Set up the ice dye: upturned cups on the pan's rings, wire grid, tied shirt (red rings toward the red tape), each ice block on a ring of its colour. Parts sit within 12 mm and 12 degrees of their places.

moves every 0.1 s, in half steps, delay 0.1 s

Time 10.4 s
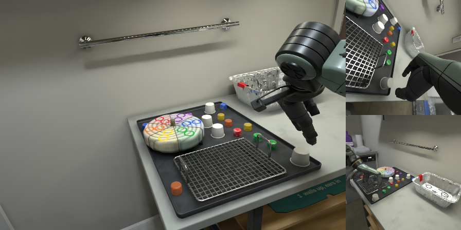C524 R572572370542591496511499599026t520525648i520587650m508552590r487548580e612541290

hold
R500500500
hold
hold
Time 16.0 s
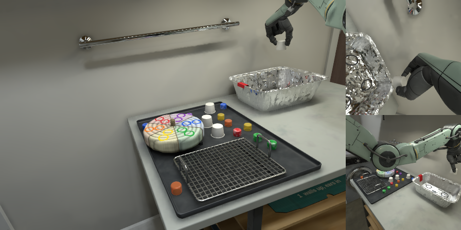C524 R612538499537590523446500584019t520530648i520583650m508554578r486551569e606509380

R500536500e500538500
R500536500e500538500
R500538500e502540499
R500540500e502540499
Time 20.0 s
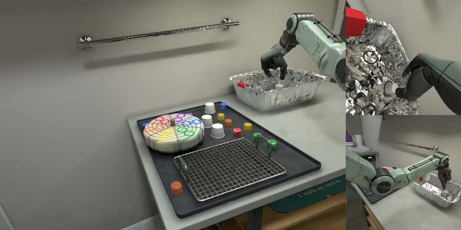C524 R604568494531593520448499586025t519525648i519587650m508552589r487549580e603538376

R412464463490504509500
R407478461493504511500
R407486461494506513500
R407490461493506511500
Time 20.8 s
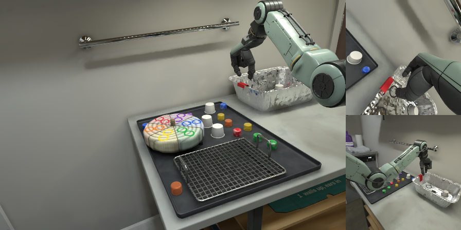C524 R565562477517598510455499589025t519525648i519587650m508552589r487549580e589542371

R407506461493506511500
R407510461494506513500
R410516462494504513500
R421524465495504512500
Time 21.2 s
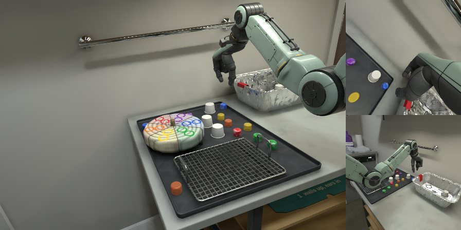C524 R541564466508600504458500591025t519525648i519587650m508552589r487549580e579544366

R434530471495504512500
R456536481495504510500
R475536489496502508500
R491524497497502505500
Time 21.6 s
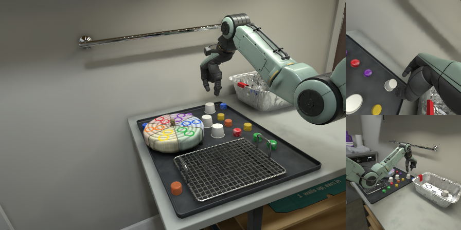C524 R531571462502600500461500592025t519525648i519587650m508552589r487549580e576546363

hold
hold
hold
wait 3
R496520501
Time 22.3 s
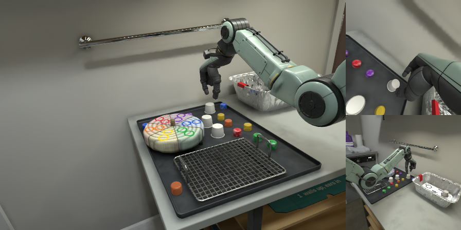C524 R530572462500600500462500592025t519525648i519587650m508552589r487549580e576547362

R492542502
R494552502
R498548501t500501500i500498500
R500536500t500504500i501495500
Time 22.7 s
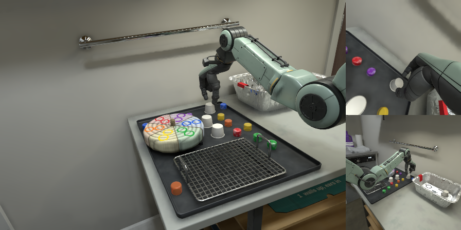C524 R529580462500600499462501592025t519525648i519587650m508552589r487549580e576548360

R500522500
Rt500504500i501495500
Rt500504500i500495500
R500500500t500502499i500497499r500500499
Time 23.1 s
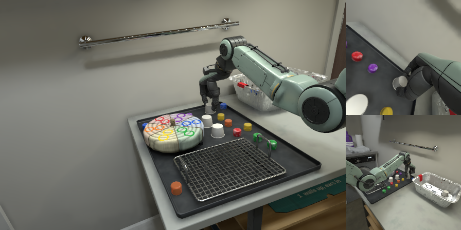C524 R529585462500600500462500592020t519529648i520583650m508552589r487549580e577549359

Rt500505499i500494498m500500497r500500496
Rm500500496
Rt501507499i501494499r500500496
R500498500m500500496r500500497
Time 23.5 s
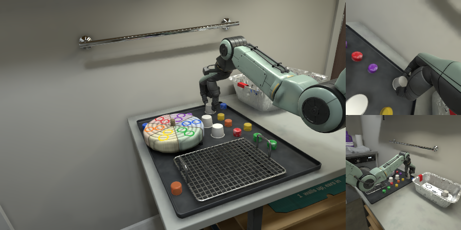C524 R529585462500600500462500592019t519529648i520581649m508552586r487549576e577549359

R500486500m500500496r500500497
R500468500m500500496r500500497
R502448499500506500500t500506499m500500496r500501497
R504434501500512500500
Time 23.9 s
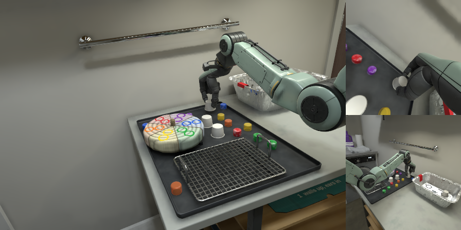C524 R529579462500600500463500593018t520529648i520582650m508552581r487549572e576548360

R516418503500516500500
R531410505500520500500m500501498r500501498
R555422507500522500500
R577438511499522498500
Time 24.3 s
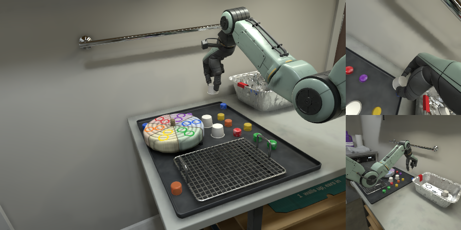C524 R534563463499600501475499597019t519529648i520582650m508553578r487550570e575546363

R592460512497522499500
R599482512498522501500
R604500515499522498500
R604510515499522498500
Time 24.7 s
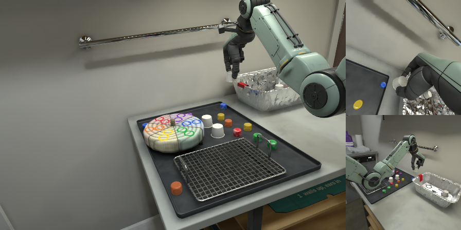C524 R554555465499600500492500600019t519529648i520582650m508553578r487550569e581545366

R601514514500522500500
R599520512500522500500
R599522512499522498500
R599524512499522498500
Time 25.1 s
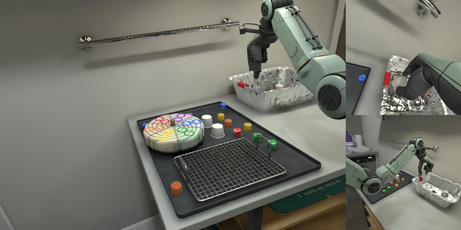C524 R577559468499600500509500600019t519529648i520582650m508553578r487550569e590547366

R599524514499522498500
R599524514501522497500
R599526512502522499500
R599530512500522500500
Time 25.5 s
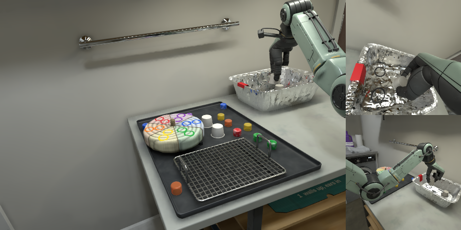C524 R599565472500600500526500597019t519529648i520582650m508553578r487550569e598548366

R597532513499522498500
R588538512501522497500
R559550508502518499500
R531560505502514499500
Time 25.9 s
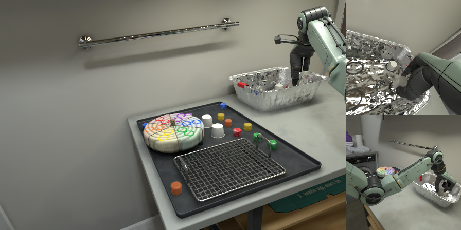C524 R619573474500600500542500591019t519529648i520582650m508553578r487550569e605548366

R511556501
R499546498
R497530499
R498518501t500504499i500495499
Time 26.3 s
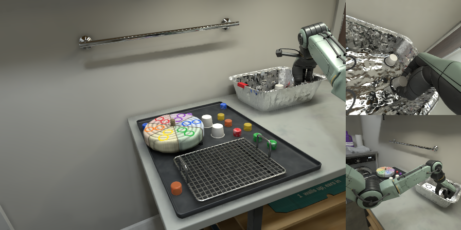C524 R622584474500600500546500589019t519529648i520582650m508553578r487550569e606550363

R500508500t500501500i500498500
R500504500t500499500i500501500
hold
Rt500499500i500501500
Rt500499500i500501500
Rt500497500i500503500
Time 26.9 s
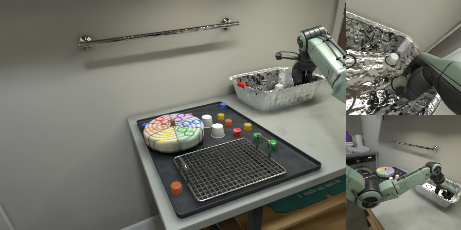C524 R622586475500600501546500589021t519528648i520583650m508553578r487550569e606551362

hold
Rt500498500m500500502r500499502
R500496500m500499506r500499506
R497482499i499501500m500500507r500499507
R495466497m500500507r500499507
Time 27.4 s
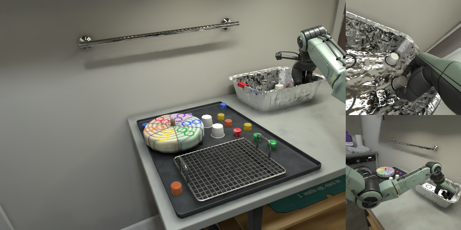C524 R622585474500600500546500589025t519525648i520586650m508553581r487549573e606551362

R488446495500494500500m500500506
R476434491498486501500m500500503r500499503
R451430480498480501500m499500502
R429436470500476500500m499500502r500500501
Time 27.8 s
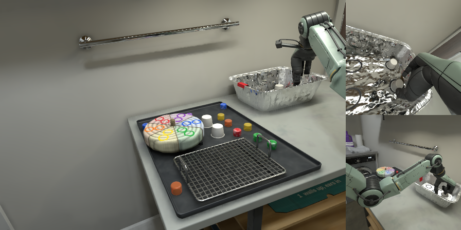C524 R616571472500600500537500593026t519525648i519587650m508552588r487548579e605549364

R415452464500474500500
R405468461498472501500m500500501
R402480458498472501500
R400488457498474501500
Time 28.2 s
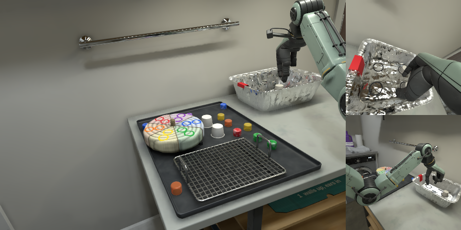C524 R598563465500600501520499598025t519525648i519587650m508552589r487548580e600551361

R398494457498474501500
R398498457498472501500
R400500459498472501500
R400500459498474501500
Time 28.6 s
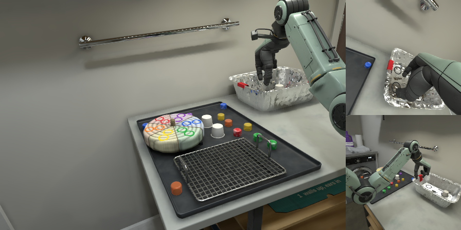C524 R573562454501600501497499600025t519525648i519587650m508552589r487548580e591555355

R400500459499474503500
R400500459499474503500
R400502459498474501500
R400506457498472501500
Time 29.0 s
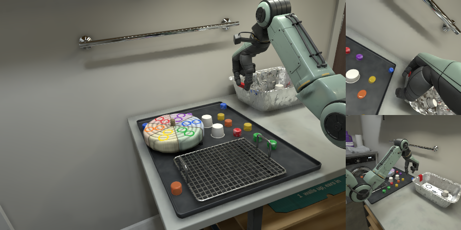C524 R554562446500600500479500598025t519525648i519587650m508552589r487548580e586556352

R402512458501472502500
R405516459501474502500
R412522463498474501500
R425530470499474503500
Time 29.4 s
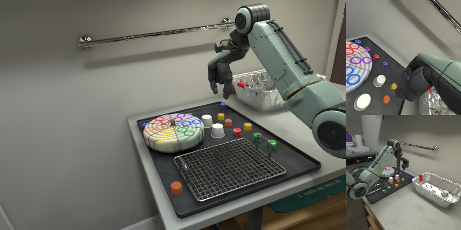C524 R532565436501600500459500591025t519525648i519587650m508552589r487548580e579557348

R451538480501478502500
R475538489501484502500
R490524495
hold
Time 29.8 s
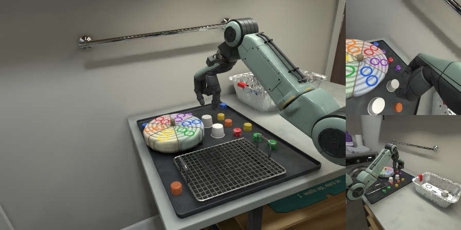C524 R522573432500600500446500584025t519525648i519587650m508552589r487548580e577559344

hold
R503498501500498500500
hold
hold
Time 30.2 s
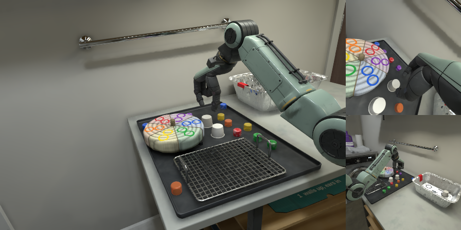C524 R522572432500600500446500584025t519525648i519587650m508552589r487548580e577559344

hold
R497522503
R494542506
R495550504
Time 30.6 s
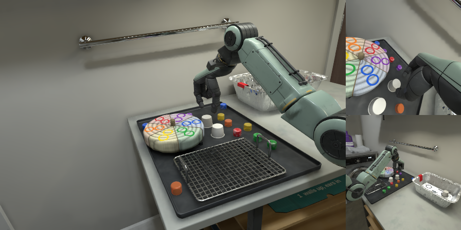C524 R522576433500600500446500584025t519525648i519587650m508552589r487548580e578559344

R498548501t500501500i500498500
R500538500t500504500i500495500
R500520500
R500508500t500504500i500495500
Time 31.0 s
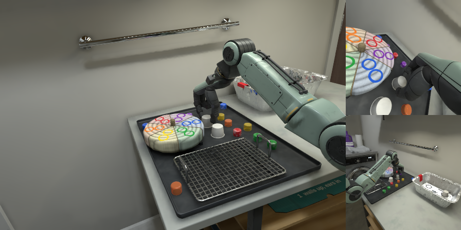C524 R521585433500600500446500584022t519527648i520585650m508552589r487548580e579561341

Rt500504500i501495500
Rt500499500i500499500
Rt501503499i501495499m500500499r500500499
Rt501505499i501494498m500500496r500500496
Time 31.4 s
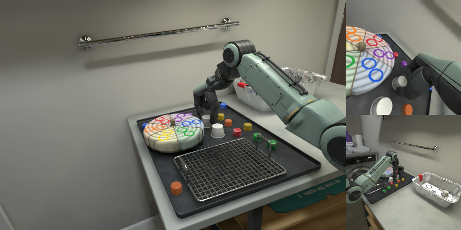C524 R521585433500600500446500584020t519528648i520582650m508552589r487548579e579561341

hold
R502498499t500507499i500494499m500500496r500500496
R502486499m500500496r500500497
R503468503m500500496r500500497
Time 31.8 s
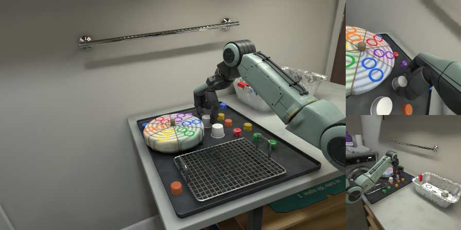C524 R522585433500600500446500584019t519529648i520581650m508552585r487548575e579561340

R510450511t501506499m500500496r500501497
R524440522
R542436539500498500500m500501497r500501497
R560438556
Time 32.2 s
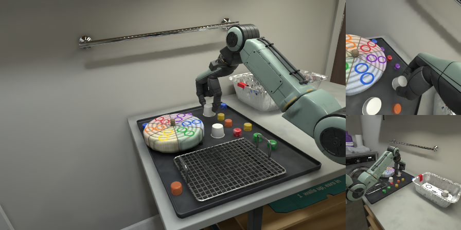C524 R525574437500600500445500584019t520529648i520582650m508552580r487549572e579559345

R570446566498498501500
R573456569498496501500m500500499r500501499
R575464570
R578470572501498497500
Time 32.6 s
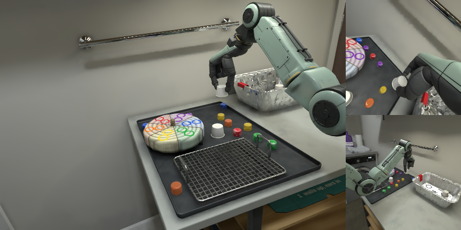C524 R541562452499600500443500582019t520529648i520582650m508553578r487550569e582552358

R578474572501498497500
R578478573500498500500
R580484573501498502500
R580494573502498499500
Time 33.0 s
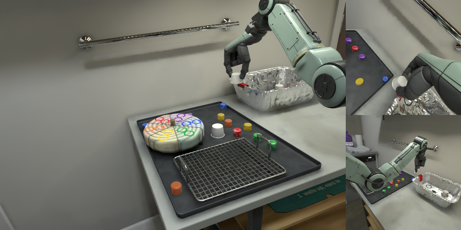C524 R558557468500600499442501581019t520529648i520582650m508553578r487550569e590542371

R578510572502498499500
R572530567502498499500
R560558556502498499500
R543580541503498501500
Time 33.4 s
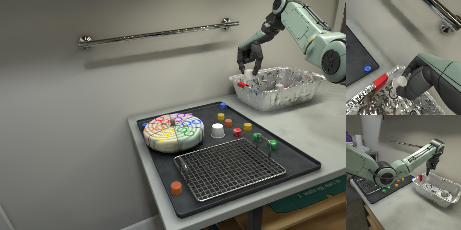C524 R575561483500600499440501580019t520529648i520581650m508553578r487550569e598532380

R522586522502498499500
R506582506502498499500
R498568501
R497554499
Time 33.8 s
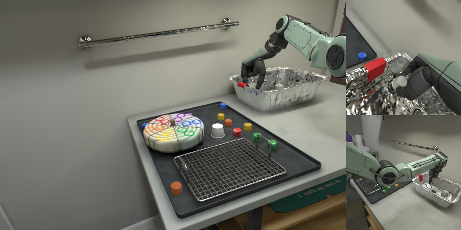C524 R580579488500600499439501579019t520529648i520581650m508553578r487550569e602530382

R497534499
R497518499t500504499i501495499
R498508501t500501500i500498500
R500504500t500499500i500501500
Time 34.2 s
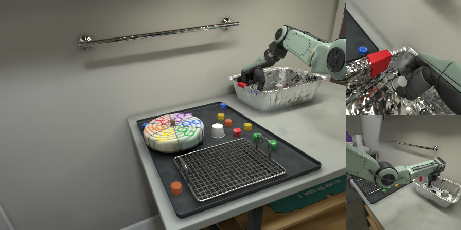C524 R580586488500600500439500579019t520529648i520581650m508553578r487550569e602532381

hold
Rt500499500i500501500
Rt500499500i500501500
Rt500497500i499503500
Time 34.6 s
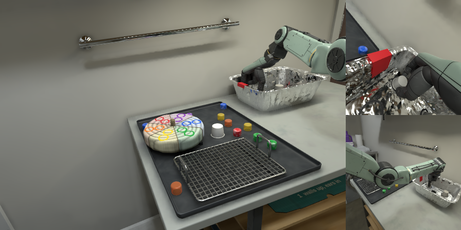C524 R580586488500600500439500579022t519527648i520583650m508553578r487550569e602532381

Rt500497500i499504500
Ri500503500m500500502r500499502
R500496500t501500500m500499506r500498506
R499482498t500501500m500500507r500499507
R499466498m500500507r500499507
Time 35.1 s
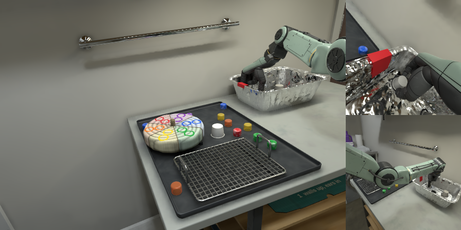C524 R580586488500600500439500579026t519525648i520587650m508553580r487549571e602532381

R496448495m500500506
R489434487r500500503
R477426469t500499500
R468428452m500500501r500500501
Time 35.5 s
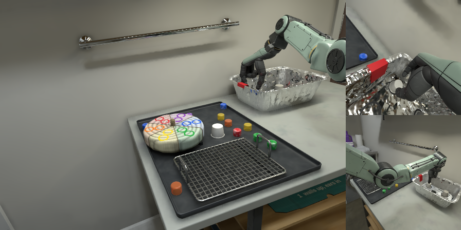C524 R578575486500600500439500579025t519526648i520587650m508552588r487548578e601533380

R456442434
R446460425
R444480419
R441492416
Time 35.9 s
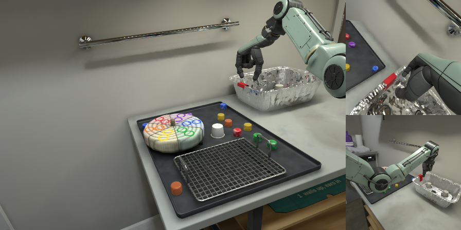C524 R568561470500600501439499579026t519525648i520587650m508552589r487548579e595543371

R441502414
R441508414
R441512414
R441514416
